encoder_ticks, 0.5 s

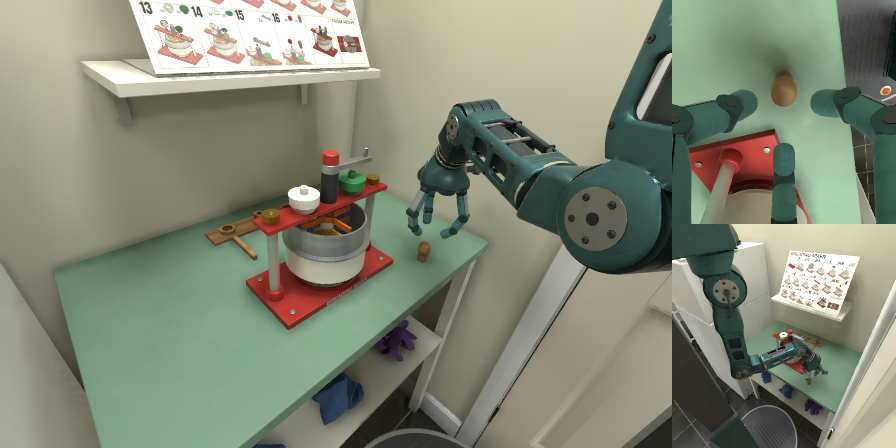R joints 24 -12 111 -9 -60 -165, 343 -134 891, 0 0 -100, -80 60 0, 46, tips 0 -31 153, 27 16 153, -27 16 152. Torso joints 822. Base. Camera 1 360 1237, 68 -50 -53, -55 -83 6
2321,1909,3314,1942,1366,166,46,0,-31,153,27,16,153,-27,16,152,822,0,0,2048

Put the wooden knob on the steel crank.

2320,1911,3218,1930,1458,186,46,0,-31,153,27,16,153,-27,16,152,822,0,0,2048
